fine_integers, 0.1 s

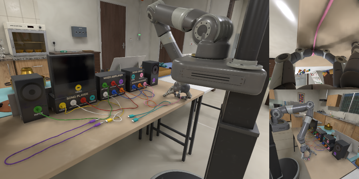R 232 -417 7, 10 -50 -86, 99 3 10, 4, tips 0 -17 157, 30 120 161, 0 10 161, -30 106 170. Base. Camera -7 718 437, 47 -82 -32, -86 -51 4
23160,-41682,683,18846,18943,-4056,393,0,-1716,15685,3034,12001,16060,0,1007,16107,-3034,10604,17030,0,0,0

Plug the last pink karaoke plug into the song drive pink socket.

23159,-41691,972,18830,18995,-4139,0,0,338,14439,3034,11201,16660,0,-2396,13273,-3034,9804,17530,-12,0,-4
